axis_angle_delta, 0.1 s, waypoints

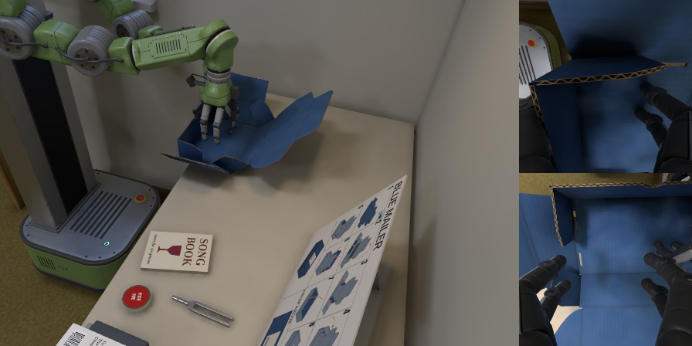R 572 -55 106, 1 0 -100, 2 100 0, 95, tips 18 -56 146, 18 55 147, -18 56 147, -18 -55 147. L 515 72 13, 6 -1 -100, 100 -2 6, 84, tips 18 50 147, 18 -50 146, -18 -50 146, -18 48 146. Base. Camera 922 -951 802, -18 72 -67, 95 30 6

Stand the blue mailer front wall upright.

right position: 1.7 -5.1 2.6; rotation: -0.19 0.05 0.98 1.8; gripper: 9.5; thumb: 0.0 0.0 0.0; index: 0.0 0.1 0.0; middle: 0.0 0.0 0.0; ring: 0.0 -0.1 0.0
left position: -0.1 0.1 -0.8; rotation: 0.68 0.72 -0.13 0.4; gripper: 8.3; thumb: 0.0 0.1 -0.1; index: 0.0 0.0 0.0; middle: 0.0 0.1 0.0; ring: 0.0 0.5 0.2
base: 0.0 0.0 0.0
